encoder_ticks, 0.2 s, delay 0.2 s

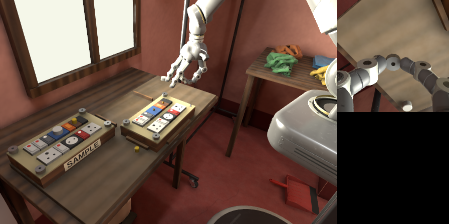R joints 1 38 -6 100 -6 48 -93, 621 -57 113, 1 0 -100, 35 94 0, 19, tips 0 -22 176, 30 100 174, 0 20 178, -30 100 175. Torso joints 768. Camera 4 662 566, 59 -57 -57, -66 -75 7
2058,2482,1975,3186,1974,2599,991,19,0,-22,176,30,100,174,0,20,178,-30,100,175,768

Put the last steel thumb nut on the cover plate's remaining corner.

2049,2372,2090,3378,1895,2506,694,4,0,-15,173,30,99,175,0,10,174,-30,100,174,769
